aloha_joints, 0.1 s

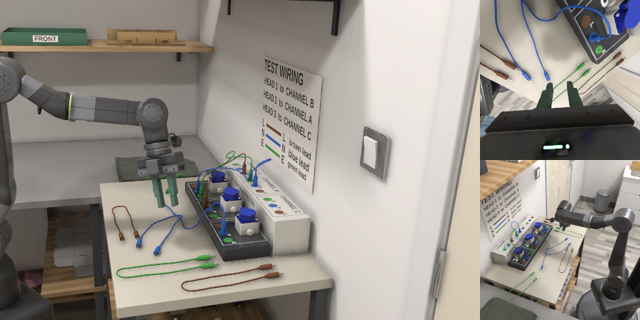R joints 40 18 79 -16 75 124, 344 -397 128, -6 -30 -95, 34 -90 27, 27. Torso joints 258. Base. Camera -481 -1269 636, 75 59 -31, 63 -78 4
[0.694, 0.311, 1.373, -0.284, 1.310, 2.158, 0.25, 0.258, 0.000, 0.000, 0.000]

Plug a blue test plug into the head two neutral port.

[0.584, 0.399, 1.420, -0.513, 1.464, 2.150, 0.25, 0.258, 0.000, 0.000, 0.000]
